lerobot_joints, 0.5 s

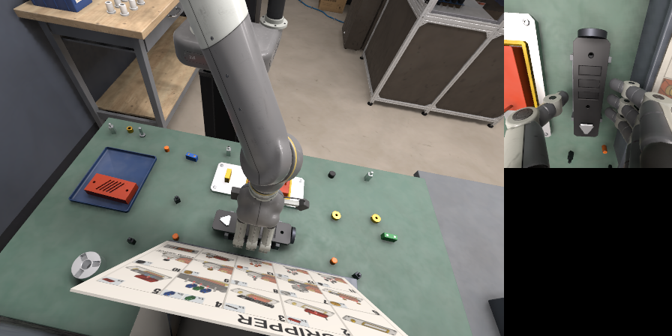R joints -5 49 30 106 -50 42 44, 521 257 53, -1 0 -100, 100 7 -1, 70, tips 0 -48 176, 30 46 178, 0 45 178, -30 45 178. Torso joints 864. Base. Camera 783 260 641, -59 -7 -80, -24 97 9
{"j1.pos": -5.4, "j2.pos": 48.8, "j3.pos": 29.7, "j4.pos": 105.7, "j5.pos": -49.6, "j6.pos": 42.4, "j7.pos": 44.1, "grip.pos": 46, "thumb_x.pos": 0.0, "thumb_y.pos": -47.7, "thumb_z.pos": 176.2, "index_x.pos": 30.3, "index_y.pos": 45.5, "index_z.pos": 178.0, "middle_x.pos": 0.0, "middle_y.pos": 45.4, "middle_z.pos": 178.2, "ring_x.pos": -30.3, "ring_y.pos": 45.3, "ring_z.pos": 178.2, "t1.pos": 863.9, "forward.pos": 0.0, "left.pos": 0.0, "turn_left.pos": 0.0}

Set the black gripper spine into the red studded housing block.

{"j1.pos": -5.7, "j2.pos": 50.2, "j3.pos": 29.3, "j4.pos": 105.5, "j5.pos": -51.0, "j6.pos": 41.1, "j7.pos": 45.7, "grip.pos": 46, "thumb_x.pos": 0.0, "thumb_y.pos": -47.5, "thumb_z.pos": 176.2, "index_x.pos": 30.3, "index_y.pos": 45.9, "index_z.pos": 178.0, "middle_x.pos": 0.0, "middle_y.pos": 45.8, "middle_z.pos": 178.2, "ring_x.pos": -30.3, "ring_y.pos": 45.7, "ring_z.pos": 178.2, "t1.pos": 864.5, "forward.pos": 0.0, "left.pos": 0.0, "turn_left.pos": 0.0}
